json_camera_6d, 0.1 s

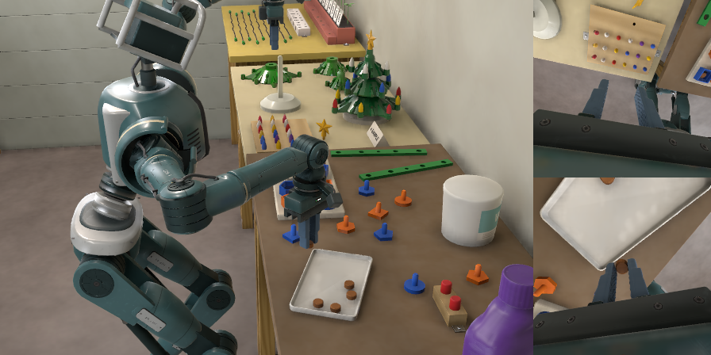R 92 135 1499, 2 90 44, -68 33 -65, 18. L 23 -412 2123, 1 89 45, 9 45 -89, 40. Base. Camera 862, -1 -89 -45
{"right": {"position": [0.092, 0.135, 1.499], "rotation": [0.734, 0.285, -0.616, -0.678, 0.333, -0.655], "gripper": 0.018}, "left": {"position": [0.023, -0.412, 2.123], "rotation": [0.996, -0.047, 0.076, 0.089, 0.446, -0.891], "gripper": 0.040}, "base": [0.000, 0.000, 0.000]}

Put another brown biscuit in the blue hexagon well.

{"right": {"position": [0.087, 0.103, 1.542], "rotation": [0.746, 0.289, -0.600, -0.665, 0.344, -0.662], "gripper": 0.016}, "left": {"position": [0.023, -0.412, 2.123], "rotation": [0.996, -0.047, 0.076, 0.089, 0.446, -0.891], "gripper": 0.040}, "base": [0.000, 0.000, 0.000]}
